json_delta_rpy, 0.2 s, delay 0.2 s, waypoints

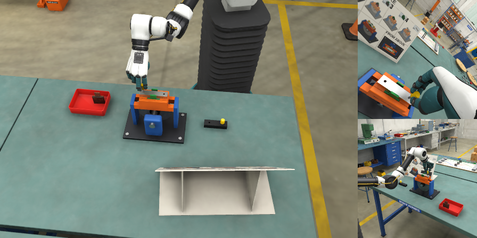R 599 -554 1094, 2 -5 -100, 97 -24 3, 7, tips 15 34 124, 25 53 125, 5 59 125, -10 43 56, -22 42 51. Base. Camera 1425 -546 1946, -60 10 -79, 15 99 0

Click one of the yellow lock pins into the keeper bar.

{"arm": {"position": {"x": 0.1, "y": -0.5, "z": -4.4}, "rotation": {"roll": 0.9, "pitch": 0.2, "yaw": 0.0}, "grip": 0.00, "thumb": {"thumb_x": 3.4, "thumb_y": 20.1, "thumb_z": -6.9}, "index": {"index_x": -3.8, "index_y": -12.3, "index_z": -5.5}, "middle": {"middle_x": -0.1, "middle_y": -9.7, "middle_z": -4.7}, "ring": {"ring_x": -0.1, "ring_y": 0.2, "ring_z": 0.0}, "little": {"little_x": 0.7, "little_y": -0.8, "little_z": 0.6}}, "base": {"forward": -0.1, "left": 0.1, "turn_left": 0.0}}
